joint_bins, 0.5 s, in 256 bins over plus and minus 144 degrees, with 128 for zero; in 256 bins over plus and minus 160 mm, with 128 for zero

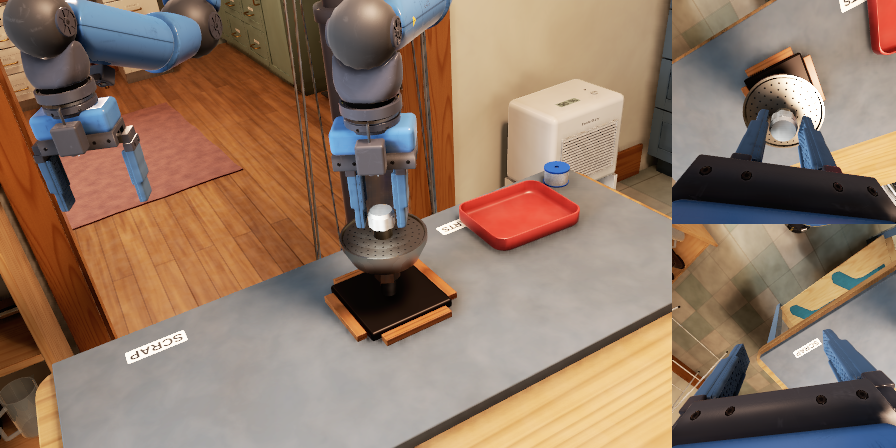R joints 19 24 90 0 -114 -19, 541 -372 194, 0 0 -100, 0 100 0, 94. L joints -23 40 56 0 -95 12, 612 -15 154, 0 0 -100, 19 98 0, 39. Torso joints 815. Base. Camera 1269 -39 561, -85 -4 -53, 3 99 -13

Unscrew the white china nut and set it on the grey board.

128 128 128 128 128 128 255 128 128 129 128 128 154 65 128 128 128 128
